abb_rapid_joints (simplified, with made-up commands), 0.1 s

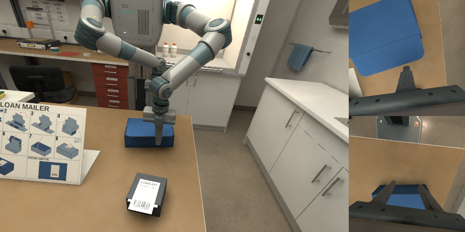R joints 77 -12 -120 106 -117 74 -48, 353 146 895, 13 -2 -99, 7 100 -1, 80. L joints 84 25 -119 79 -88 59 -130, 652 187 895, -3 0 -100, 7 100 0, 0. Torso joints 878. Base. Camera 1227 206 1388, -85 6 -52, 1 100 9
T_ROB_R: MoveAbsJ [77.5,-12.2,-120.0,106.1,-116.9,73.5,-48.5], v10, fine, tool0;
T_ROB_R: g_MoveTo 80.1;
T_ROB_L: MoveAbsJ [84.1,25.3,-119.5,78.9,-88.0,58.9,-129.8], v10, fine, tool0;
T_ROB_L: g_MoveTo 0.0;
Set_torso [878.5];
Set_base [0.0,0.0,0.0];

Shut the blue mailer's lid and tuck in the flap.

T_ROB_R: MoveAbsJ [72.6,-11.0,-119.7,102.6,-120.7,74.5,-51.5], v200, fine, tool0;
T_ROB_R: g_MoveTo 114.8;
T_ROB_L: MoveAbsJ [84.0,25.2,-119.4,78.7,-87.9,58.9,-129.9], v10, fine, tool0;
Set_base [0.1,-0.1,0.0];
